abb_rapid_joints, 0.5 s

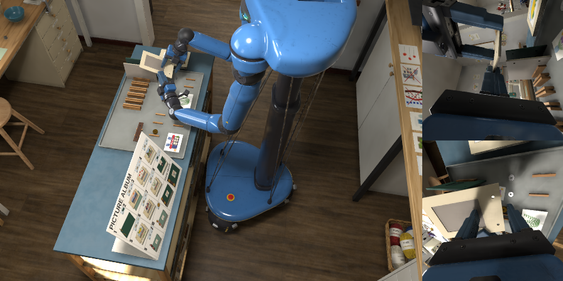R joints -1 -12 127 0 -91 -89, 435 -211 141, 41 0 -91, -91 1 -41, 62. L joints -31 3 68 129 -44 -64, 472 -156 145, 43 -88 18, 40 1 -91, 3. Torso joints 802. Base. Camera 155 1089 1510, 3 -54 -84, -100 -6 1
T_ROB_R: MoveAbsJ [-0.9,-12.2,127.3,-0.1,-90.8,-88.6], vmax, fine, tool0;
T_ROB_R: g_MoveTo 62.0;
T_ROB_L: MoveAbsJ [-30.5,2.9,67.8,129.3,-44.2,-63.7], vmax, fine, tool0;
T_ROB_L: g_MoveTo 3.1;
Set_torso [801.6];
Set_base [0.0,0.0,0.0];

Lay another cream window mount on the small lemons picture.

T_ROB_R: MoveAbsJ [-0.9,-12.3,127.3,-0.1,-90.8,-88.6], vmax, fine, tool0;
T_ROB_R: g_MoveTo 38.0;
T_ROB_L: MoveAbsJ [-30.5,2.8,67.9,129.2,-44.4,-63.5], vmax, fine, tool0;
T_ROB_L: g_MoveTo 0.0;
